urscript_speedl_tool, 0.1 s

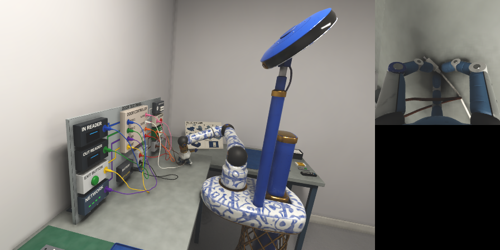R 40 657 1441, 15 85 50, -22 53 -82, 20, tips 0 -18 133, 16 8 132, -16 7 132. Base. Camera 663, 2 24 97, 100 -8 0

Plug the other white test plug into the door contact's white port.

speedl(in_tool([0.001, 0.003, 0.002, 0.00, 0.00, 0.00]), a=5)
rq_move(232)
set_thumb([0.000, -0.018, 0.000])
set_index([0.000, 0.000, 0.000])
set_middle([0.018, -0.014, -0.003])
set_base([0.000, 0.000, 0.00])
